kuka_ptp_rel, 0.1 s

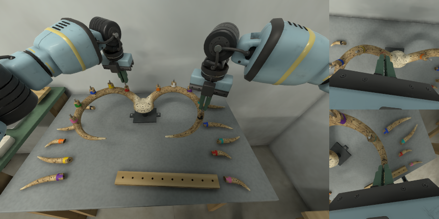R joints 125 30 -89 94 -84 95 -94, 529 -135 216, -1 -1 -100, -39 -92 1, 4. L joints 120 17 -84 49 -98 85 -156, 711 179 205, 21 -3 -98, -13 -99 0, 4. Torso joints 390. Base. Head 0 46. Camera 201 0 535, 70 0 -72, 0 -100 0

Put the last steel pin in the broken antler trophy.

R: PTP_REL {A1 -0.17, A2 0.01, A3 -0.08, A4 0.06, A5 -0.16, A6 -0.16, A7 0.04}
R: GRIP(0.3)
L: PTP_REL {A1 -0.22, A2 0.09, A3 -0.06, A4 0.17, A5 -0.07, A6 -0.21, A7 0.09}
L: GRIP(0.3)
